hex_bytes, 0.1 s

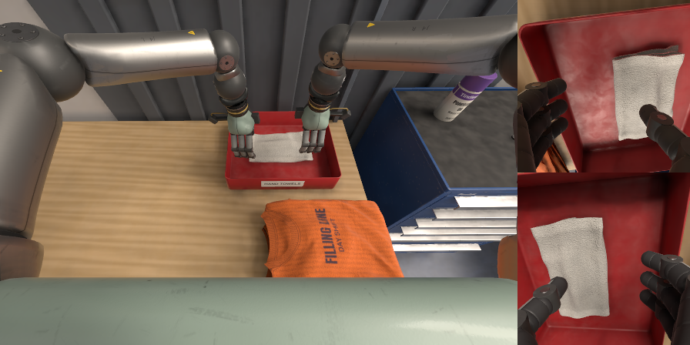R 161 527 473, 0 99 10, 2 10 -99, 77, tips 0 -48 145, 23 46 146, 0 46 147, -23 46 147. L -34 535 457, 15 99 5, 17 -7 98, 75, tips 0 47 145, 23 -46 147, 0 -46 147, -23 -46 146. Base. Head 0 57. Camera 1496, 0 84 54, 100 0 0

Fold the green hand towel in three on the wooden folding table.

80080080080080080064D8008008008008008008008008008008008008A280C79B81F8517B2657800800800800800800800800800800800800800800800800800
